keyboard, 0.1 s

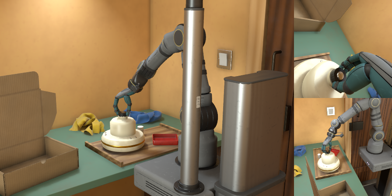R -100 459 1556, 1 100 0, -90 1 44, 27, tips 13 20 104, 20 60 105, 5 59 105. Base. Camera 617, 0 25 97, 100 0 0

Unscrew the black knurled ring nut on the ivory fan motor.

> a1 q9 x15 thumb 0 -1 1
